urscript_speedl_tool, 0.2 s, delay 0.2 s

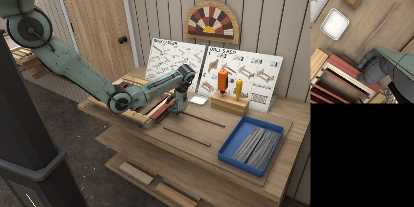R -5 743 1071, -67 55 49, 44 83 -33, 20, tips 19 37 149, 31 76 150, 8 76 150, -13 48 80. Camera 1642, -7 56 83, 99 12 0

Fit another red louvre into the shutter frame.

speedl(in_tool([-0.001, 0.017, 0.016, 0.14, 0.00, 0.00]), a=5)
rq_move(211)
set_thumb([0.000, 0.000, 0.000])
set_index([0.000, 0.000, 0.000])
set_middle([0.000, 0.000, 0.000])
set_ring([0.000, 0.000, 0.000])
